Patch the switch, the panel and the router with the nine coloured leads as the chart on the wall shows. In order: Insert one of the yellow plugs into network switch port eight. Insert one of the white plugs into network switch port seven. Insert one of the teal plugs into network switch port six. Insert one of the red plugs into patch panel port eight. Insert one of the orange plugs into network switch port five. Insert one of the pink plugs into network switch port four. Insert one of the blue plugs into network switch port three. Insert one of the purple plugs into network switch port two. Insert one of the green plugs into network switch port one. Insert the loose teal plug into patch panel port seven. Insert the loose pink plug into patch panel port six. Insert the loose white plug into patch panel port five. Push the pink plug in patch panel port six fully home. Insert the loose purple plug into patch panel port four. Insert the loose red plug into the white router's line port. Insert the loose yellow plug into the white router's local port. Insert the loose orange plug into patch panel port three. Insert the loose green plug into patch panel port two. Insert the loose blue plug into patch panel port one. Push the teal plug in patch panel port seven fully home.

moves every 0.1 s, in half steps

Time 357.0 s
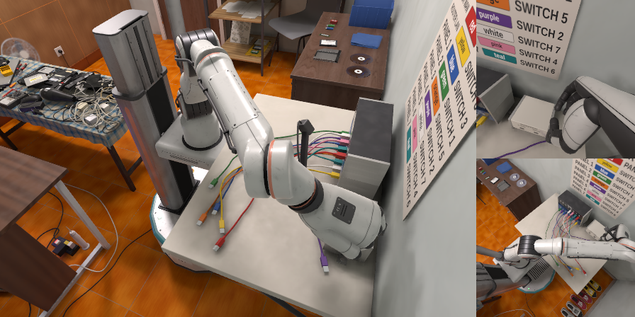C546 R547638329516592535590501457008t524546655i525587657m509562605r486558594l469556584e469578416

R478560457511470495500
R481560465509476496500
R484560470507478497500
R485558472508478498500
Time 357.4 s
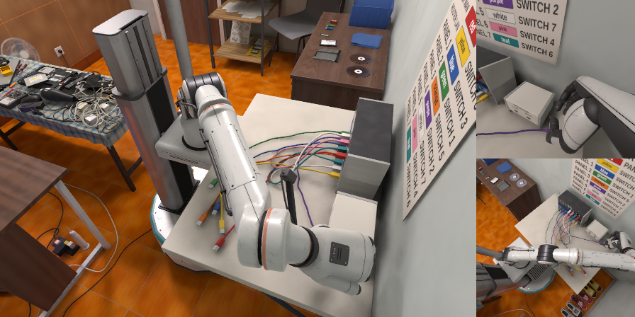C546 R543650321511590542597500476008t524546655i525587657m509562605r486558594l469556584e471597398

R486568476508482498500
R489576481506484499500
R491566491504490500500
R496548497
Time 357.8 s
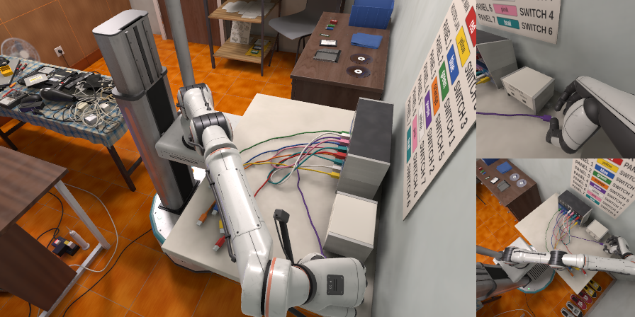C546 R541665318507588547599500485008t524546655i525587657m509562605r486558594l469556584e473619387

R498520501
R499506503500500500500
hold
R499498503
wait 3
R500496504
